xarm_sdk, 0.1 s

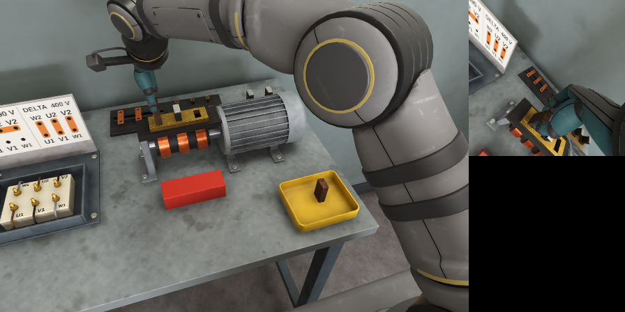R 577 242 974, -18 0 -98, 98 -2 -18, 11, tips 13 22 104, 12 56 105, 5 36 56. Base. Camera 42 239 1356, 66 -20 -72, -30 -95 -1
arm.set_servo_cartesian([576.8, 241.8, 974.3, -169.8, 0.1, 89.0])
arm.set_gripper_position(116)
arm.move_thumb(12.7, 22.5, 104.3)
arm.move_index(12.4, 55.7, 105.2)
arm.move_middle(5.2, 36.5, 55.5)
base.move(0.0, 0.0, 0.0)

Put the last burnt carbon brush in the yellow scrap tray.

arm.set_servo_cartesian([568.5, 231.9, 1004.3, -169.8, 0.1, 89.0])
arm.set_gripper_position(0)
arm.move_thumb(13.4, 32.3, 101.8)
arm.move_index(14.1, 44.2, 102.0)
arm.move_middle(5.2, 36.5, 54.5)
base.move(-0.1, -0.1, 0.0)
